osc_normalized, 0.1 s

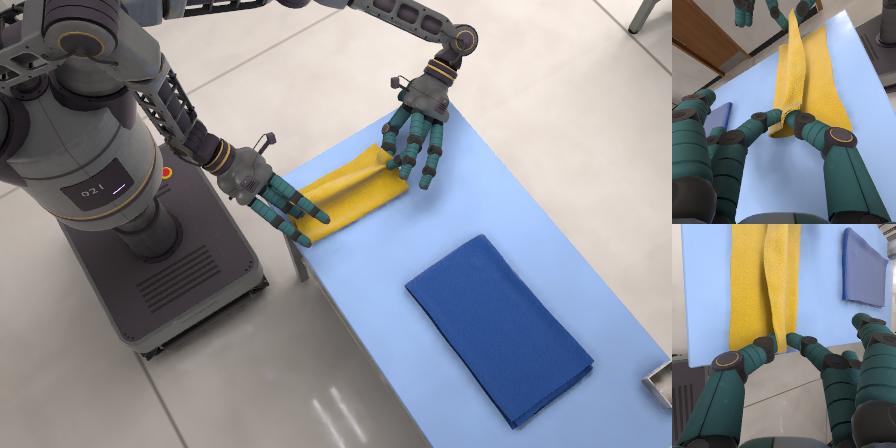R 434 388 860, 51 42 -75, 83 0 56, 0, tips 0 -14 232, 37 124 232, 0 14 236, -37 124 232. L 455 680 852, 32 -82 -48, -84 -1 -55, 0, tips 0 15 232, 37 -125 232, 0 -13 236, -37 -124 232. Camera 1093 176 2396, -34 17 -93, 54 84 -5

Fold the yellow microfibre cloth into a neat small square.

[-0.034, 0.000, -0.029, 0.011, 0.054, 0.003, 1.00, 0.000, 0.000, 0.000, 0.000, 0.000, 0.000, 0.000, 0.000, 0.000, 0.000, 0.000, 0.000, -0.021, 0.001, -0.019, -0.007, 0.044, -0.007, 1.00, 0.000, 0.000, 0.000, 0.000, 0.000, 0.000, 0.000, 0.000, 0.000, 0.000, 0.000, 0.000]
